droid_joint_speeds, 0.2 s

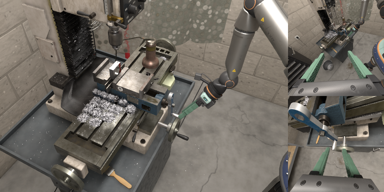R joints -9 115 -70 123 -55 -36 21, 262 -510 918, 63 -13 -76, -63 -66 -41, 43. L joints 72 34 -31 114 -79 83 -18, 389 28 1302, 13 -83 -55, -98 -1 -21, 80. Torso joints 443. Camera 631 92 1755, -22 -65 -73, -95 31 1

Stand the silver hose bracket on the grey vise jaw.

[0.12, 0.23, -0.58, 0.14, -0.39, -0.77, 0.20, 0.31, 0.00, 0.00, 0.00, 0.00, 0.00, 0.00, 0.00, 0.00, 0.000]
